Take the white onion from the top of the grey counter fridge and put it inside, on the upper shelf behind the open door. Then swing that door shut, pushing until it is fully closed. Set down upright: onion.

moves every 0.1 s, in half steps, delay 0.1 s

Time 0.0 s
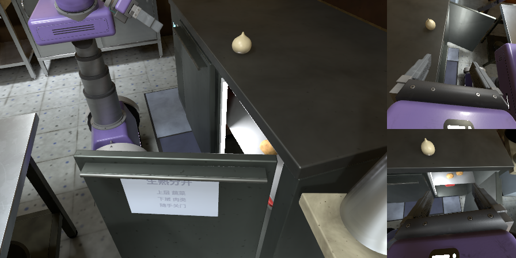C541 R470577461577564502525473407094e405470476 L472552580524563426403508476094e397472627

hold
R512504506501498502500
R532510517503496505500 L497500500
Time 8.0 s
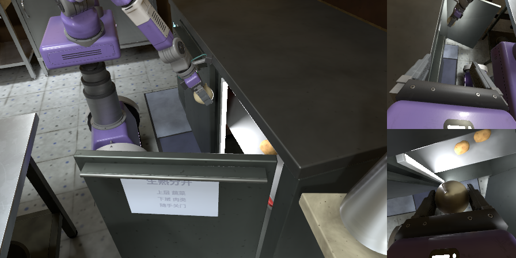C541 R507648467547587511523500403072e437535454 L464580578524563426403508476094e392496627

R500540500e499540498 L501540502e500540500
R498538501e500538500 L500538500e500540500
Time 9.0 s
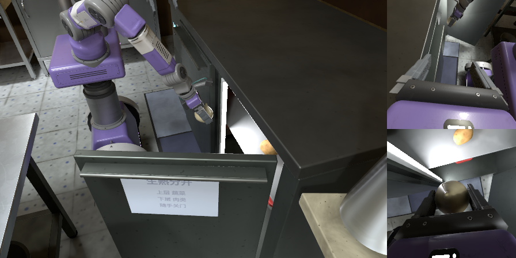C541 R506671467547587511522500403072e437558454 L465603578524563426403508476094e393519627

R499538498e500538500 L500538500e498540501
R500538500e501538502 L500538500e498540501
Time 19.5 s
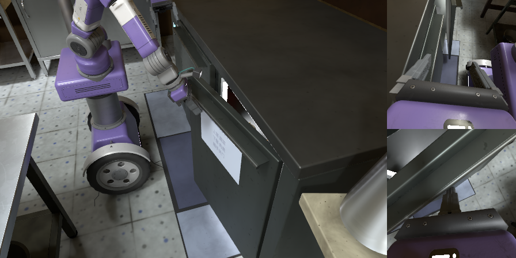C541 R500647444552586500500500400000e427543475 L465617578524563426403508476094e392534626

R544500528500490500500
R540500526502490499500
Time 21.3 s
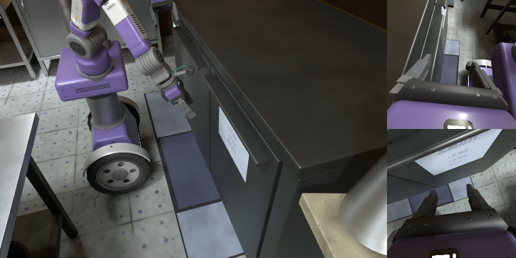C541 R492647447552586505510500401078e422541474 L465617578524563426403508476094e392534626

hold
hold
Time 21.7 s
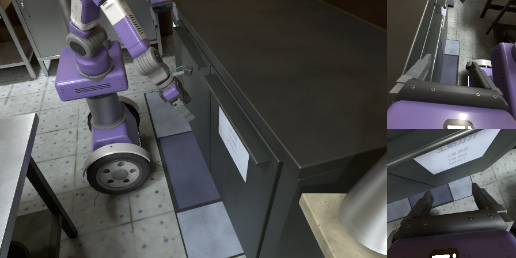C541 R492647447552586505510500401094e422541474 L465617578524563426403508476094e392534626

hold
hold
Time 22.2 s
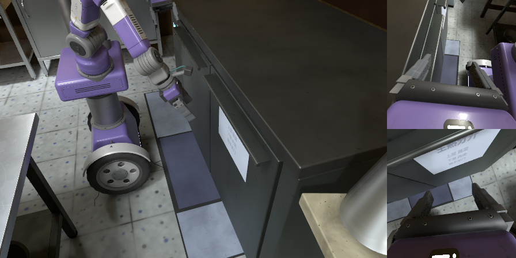C541 R492647447551586505510500401094e422541474 L465617578524563426403508476094e392534626

done
